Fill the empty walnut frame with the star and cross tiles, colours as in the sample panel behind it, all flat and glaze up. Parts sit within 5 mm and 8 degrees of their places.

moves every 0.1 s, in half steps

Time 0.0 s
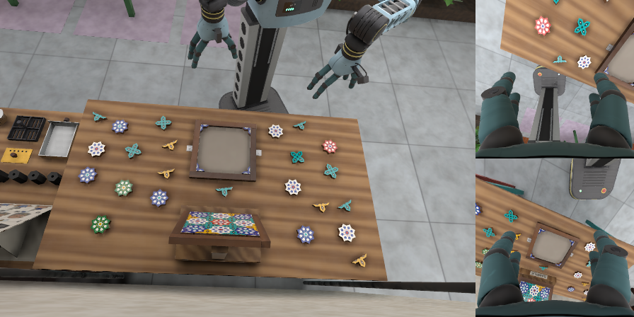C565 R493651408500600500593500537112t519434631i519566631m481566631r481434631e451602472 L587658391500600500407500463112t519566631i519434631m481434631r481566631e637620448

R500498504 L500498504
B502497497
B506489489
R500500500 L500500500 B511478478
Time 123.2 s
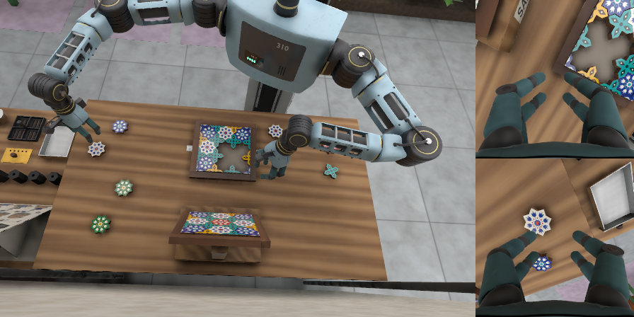C565 R387704366500600500415500552052t519465631i519534631m481534631r481466631e419640435 L542701334476596488451499587027t519521631i519479631m481478631r481521631e631644333

R502498500 L622500389512410482500
L622500391514410484500
L622500389516410486500
L622500391517412488500
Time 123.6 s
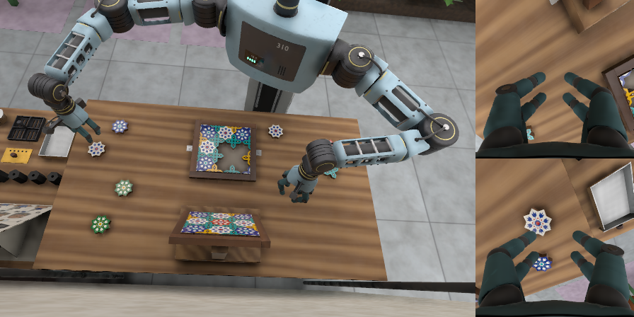C565 R387704366500600500415500552052t519465631i519534631m481534631r481466631e419640435 L563701314492599489413499550027t519521631i519479631m481478631r481521631e641641341

L615502396517418490500
L604502407515424494500
L586504426512438497500
L566506442508452497500
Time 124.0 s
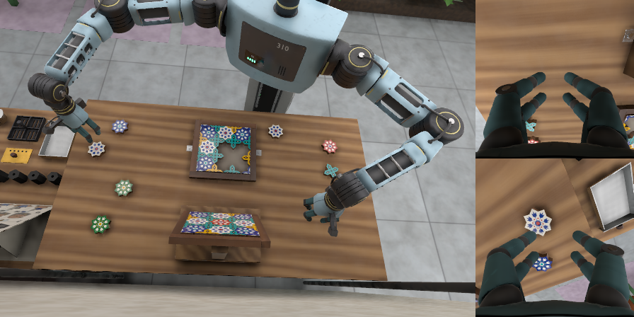C565 R387704366500600500415500552052t519465631i519534631m481534631r481466631e419640435 L581701298499600497400499506027t519521631i519479631m481478631r481521631e644640344

L544508463506470497500
L526510479504482498500
L513512490
L506510497498496500500
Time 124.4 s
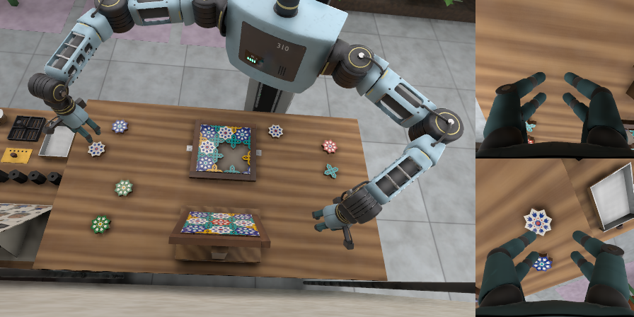C565 R387704366500600500415500552052t519465631i519534631m481534631r481466631e419640435 L587703293500600501400500492027t519521631i519479631m481478631r481521631e644640343

L502508502498498500500
L502504502
hold
hold
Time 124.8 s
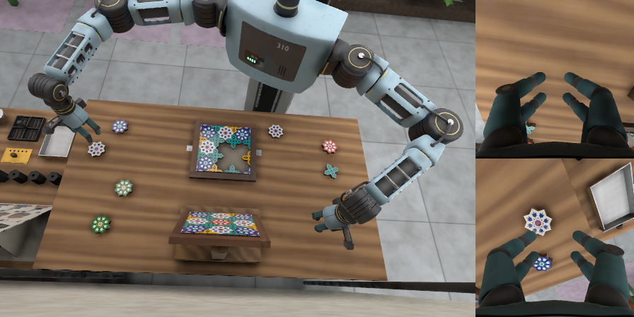C565 R387704366500600500415500552052t519465631i519534631m481534631r481466631e419640435 L587704292500600500400500491027t519521631i519479631m481478631r481521631e644640344

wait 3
L500500502
hold
hold
L500498502 B497497504
B490489515
B481478530
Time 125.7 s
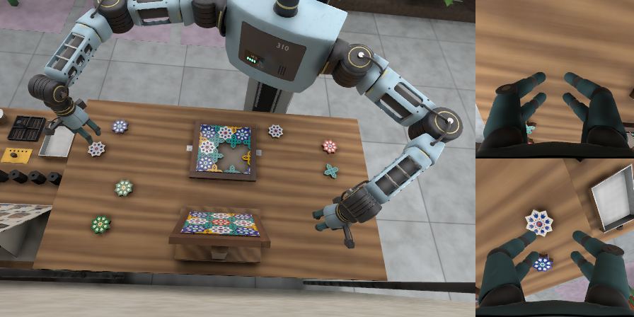C565 R387704365500600501414500551052t519465631i519534631m481534631r481466631e418640435 L589705295500600500401500489027t519521631i519479631m481478631r481521631e645640348

B473467544
B467459554
B464456558
B465458556
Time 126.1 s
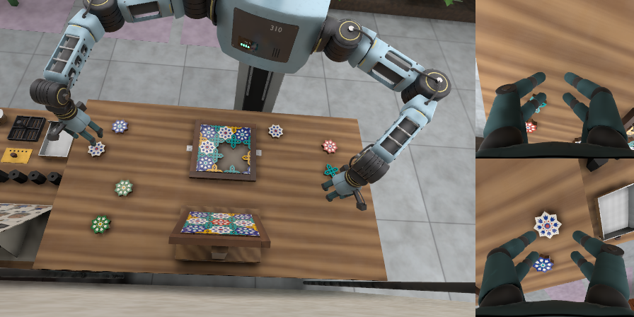C565 R390703361500600500407500537052t519465631i519534631m481534631r481466631e410640435 L600704323500600500403500474027t519521631i519479631m481478631r481521631e647640382

B469463549
B476472538
B486483523
hold
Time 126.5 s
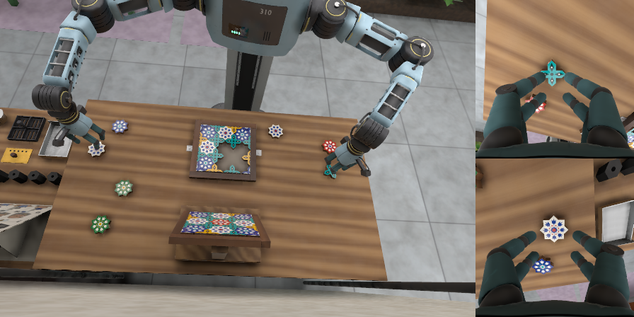C565 R391704358501600500404500526052t519465631i519534631m481534631r481466631e404640433 L604703344500600500407500463027t519521631i519479631m481478631r481521631e645640408

L506504497
hold
hold
hold
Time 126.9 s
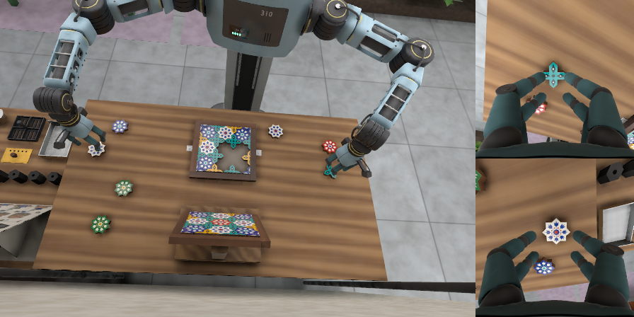C565 R392704357500600501403500526052t519465631i519534631m481534631r481466631e404640433 L605704343500600500407500463027t519521631i519479631m481478631r481521631e645640408

hold
hold
hold
hold
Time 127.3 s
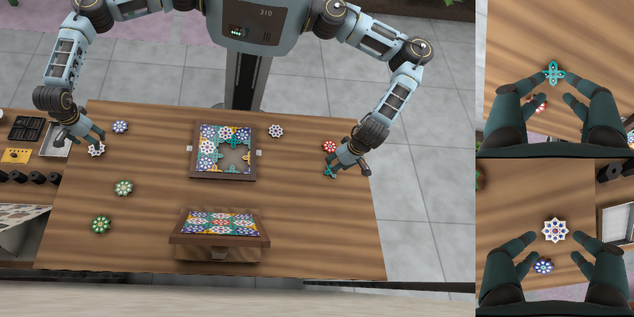C565 R392704358500600500404500526052t519465631i519534631m481534631r481466631e404640433 L605704343500600500407500463027t519521631i519479631m481478631r481521631e645640408

hold
hold
R500512502 L502516504
R500524500 L504532504
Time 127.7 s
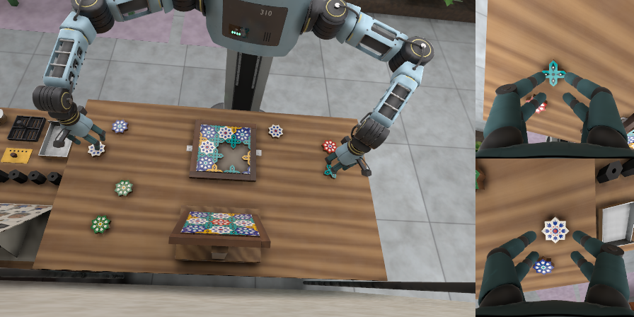C565 R392704358500600500404500526052t519465631i519534631m481534631r481466631e404640433 L605705344500600500407500463027t519521631i519479631m481478631r481521631e645640409

R498532498 L504542504
R498530498500498500500 L504540504
R500522502 L502536504
R500510502 L502534504
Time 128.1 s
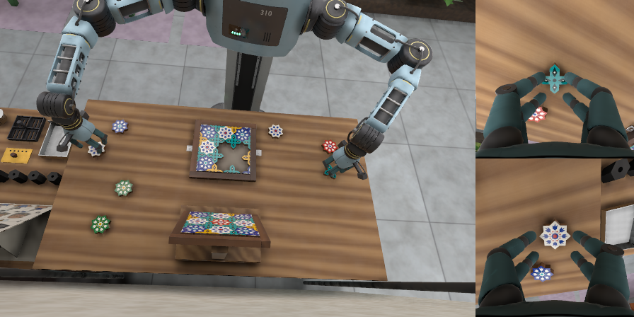C565 R392709357500600501403500526052t519465631i519534631m481534631r481466631e405642432 L606712344500600500407500463027t519521631i519479631m481478631r481521631e645642408

L500532504
R500500502 L500530502t500494500i500506500m500505500r500495500
L500522502
L500514502t500494500m500505500r500495500
